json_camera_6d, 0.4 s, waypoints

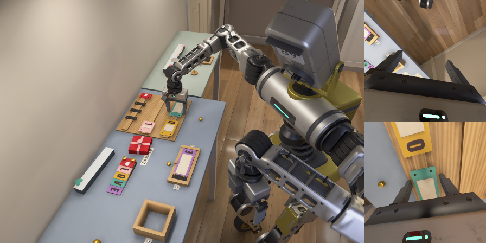R -27 -53 1410, 5 73 68, -96 -17 25, 70. L 162 207 767, 5 73 69, 40 61 -68, 110. Base. Camera 952, -5 -73 -68
{"right": {"position": [-0.027, -0.053, 1.410], "rotation": [-0.292, 0.664, -0.689, -0.955, -0.165, 0.246], "gripper": 0.070}, "left": {"position": [0.162, 0.207, 0.767], "rotation": [0.916, -0.307, 0.258, 0.398, 0.615, -0.681], "gripper": 0.110}, "base": [0.000, 0.000, 0.000]}

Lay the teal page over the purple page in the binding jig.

{"right": {"position": [-0.027, -0.053, 1.409], "rotation": [-0.300, 0.665, -0.684, -0.953, -0.172, 0.251], "gripper": 0.054}, "left": {"position": [0.163, 0.207, 0.767], "rotation": [0.916, -0.307, 0.258, 0.398, 0.615, -0.681], "gripper": 0.110}, "base": [-0.001, 0.000, 0.000]}
